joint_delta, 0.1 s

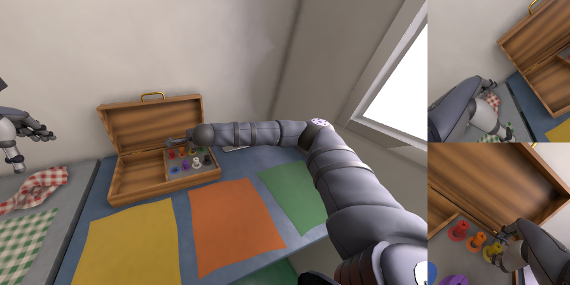R joints 90 37 -92 107 38 -73 80, 623 -107 75, 27 1 -96, 96 -1 27, 17, tips 15 30 124, 23 62 125, 7 61 125, -10 42 56, -22 42 51. L joints 128 62 -99 109 87 -82 47, 520 279 255, 0 0 -100, -100 0 0, 96, tips 15 12 123, 21 -106 124, 4 -106 125, -13 -107 122, -28 -104 102. Torso joints 549. Base. Head -20 37. Camera 132 -30 474, 75 -27 -61, -34 -94 0

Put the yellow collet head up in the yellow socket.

R496499499499495501502485t501511497i499494498m500497499r500500500l501500500 Lt500500500i500500500m500500500 B500500500
